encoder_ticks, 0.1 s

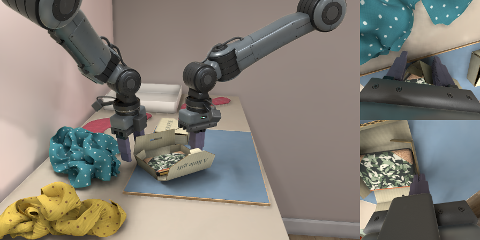R joints -5 20 -57 87 -17 -67 84, 191 -66 45, 0 0 -100, -16 -99 0, 1. L joints 18 20 -66 72 -36 -44 -66, 317 53 39, 5 -16 -99, 28 -94 17, 53. Torso joints 786. Base. Camera -377 559 422, 67 -66 -32, -69 -72 3
1991,2279,1402,3040,1859,1289,2998,1,2251,2275,1293,2871,1635,1544,1294,53,786,0,0,2048

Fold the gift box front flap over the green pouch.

1991,2277,1404,3037,1861,1290,3001,0,2222,2333,1283,2919,1704,1649,1254,53,786,0,0,2048
